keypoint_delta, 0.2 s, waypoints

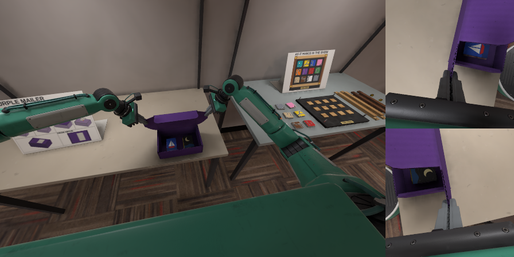R 76 480 510, -44 89 12, -15 -21 97, 2. L -244 483 451, 38 88 28, 24 20 -95, 2. Base. Camera 1448, 0 77 64, 100 0 0

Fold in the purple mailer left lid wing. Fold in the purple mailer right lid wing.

R502505480493495524500496516 L504505481498494523495495513 B500499500
